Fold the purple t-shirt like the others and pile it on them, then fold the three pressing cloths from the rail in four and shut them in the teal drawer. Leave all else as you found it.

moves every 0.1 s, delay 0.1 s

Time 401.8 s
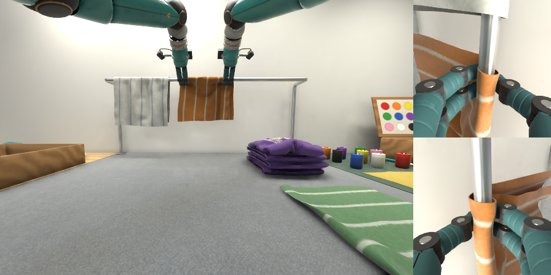C505 R522454415500557582500582443001t500491647i512509648m488509648e556442303 L477456414499557582500418557005t500516646i512494648m488494648e441449306 E500505

hold
R500498498t500511495m500492496 L500498498t500488496i500509496
R500497497t500510496i500490497m500492497 L500498497t500489496m500510496
R500497496t500509496m500493497 L500497497t500490496i500508496m500509496
R500496495i500491496 L500497496t500490497
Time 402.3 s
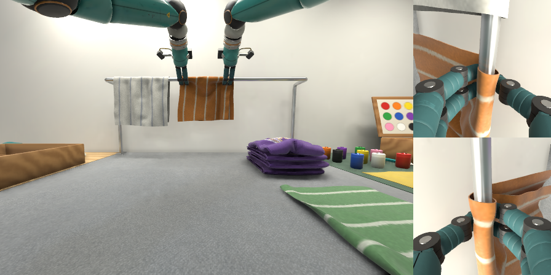C505 R522454414500557582500582443001t500490647i512509648m488509648e557442303 L477456413499558582500418558005t500517646i512494648m488494648e441448306 E500505

Rt500509496i500491496m500493497 Lt500491497i500507497m500508496
Rt500509496
Ri500492497
hold
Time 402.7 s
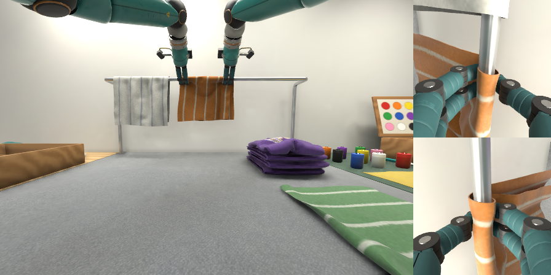C505 R522454414500557582500582443002t500490647i512509648m488509648e557442303 L477456413499558582500418558006t500517647i512493648m488494648e441448306 E500505

Rt500508497m500494498 Lm500508497
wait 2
R500495495m500494497 L500496495t500492497
R500495494t500505497i500495497m500497497 Lt500493497i500504497m500504497
R500494493t500500498i500501498m500502498 L500495494t500496498i500497498m500497498
R500493492t500495498i500505498m500505499 L500494492t500499499i500492499m500492498
R500492492i500506499m500505500 L500493492i500492499m500492498
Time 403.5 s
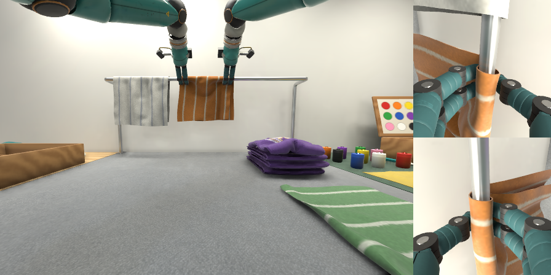C505 R522453413500558582500582442010t500486647i512513648m488513647e558441303 L477455412499558582500418558012t500519647i512489647m488489648e440448305 E500505

R500493493t500497498m500503499 L501495493i500494499m500494498
Rt500499499i500500498 L501497495t500495498
R500498498
Ri500496498m500498499 Lt500494498i500501500m500500501
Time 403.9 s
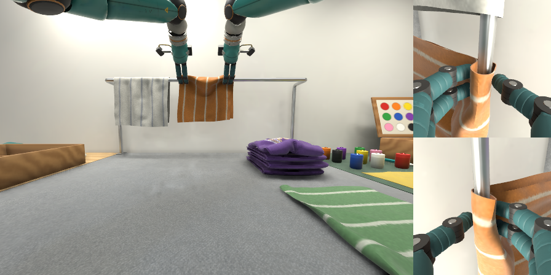C505 R522452412500557582500582443018t500483645i512518647m488518647e560441303 L477453411499557582500418557018t500519646i512484646m488484646e438448306 E500505

R501499500t500503499i500494498m500495498 Lm500501500
Rt500505498i500493498m500494498 Lt500492497i500504499m500503499
Ri500493499 Lm500503499
Li500503499
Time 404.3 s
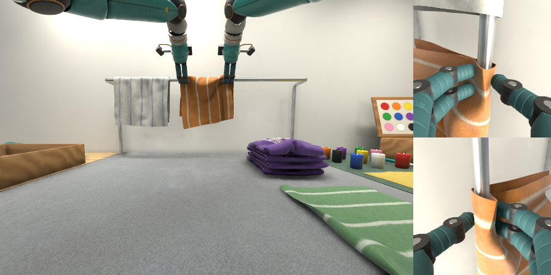C505 R522452411499557582500582443016t500485644i512518647m488517647e560441303 L477453411499557582500418557015t500518646i512485646m488485646e438448306 E500505

Rt500503499
hold
hold
hold
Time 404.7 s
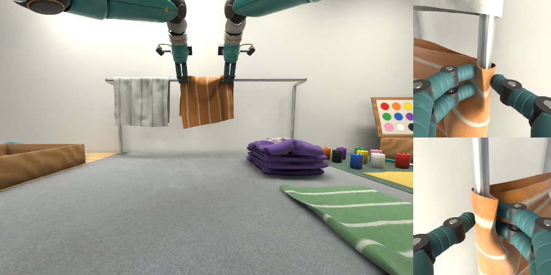C505 R522452411500557582500582443016t500485644i512518647m488517647e560441303 L477453411499557582500418557015t500517645i512485646m488485646e438448306 E500505

hold
hold
hold
hold
